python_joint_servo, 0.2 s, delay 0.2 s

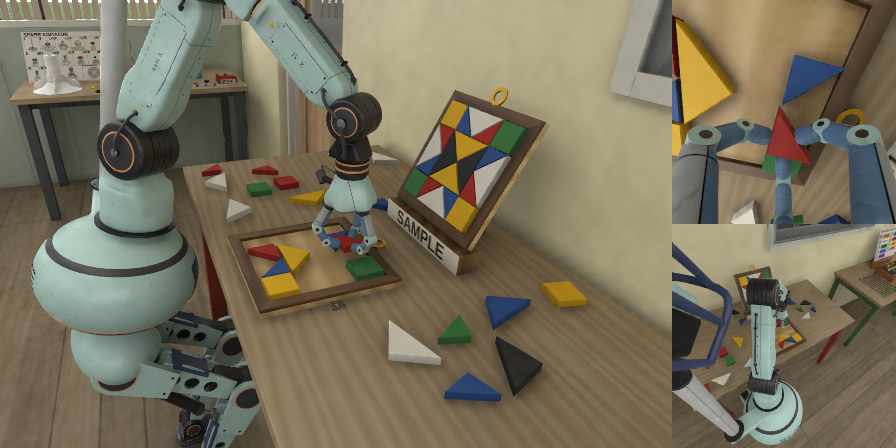R joints 45 15 111 11 47 -37, 300 -307 863, 0 1 -100, 97 -26 0, 28, tips 0 -23 132, 19 10 131, -19 10 132. Torso joints 155. Base. Camera -36 -1009 1323, 36 81 -47, 92 -39 2
arm.servo_j([0.785, 0.268, 1.934, 0.199, 0.817, -0.652])
arm.gripper.move(0.028)
arm.move_thumb(0.000, -0.023, 0.132)
arm.move_index(0.019, 0.010, 0.131)
arm.move_middle(-0.019, 0.010, 0.132)
torso.move(0.155)
base.move(0.000, 0.000, 0.000)

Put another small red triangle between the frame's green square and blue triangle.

arm.servo_j([0.786, 0.272, 1.932, 0.190, 0.811, -0.647])
arm.gripper.move(0.013)
arm.move_thumb(0.000, -0.019, 0.130)
arm.move_index(0.012, 0.007, 0.128)
arm.move_middle(-0.012, 0.007, 0.128)
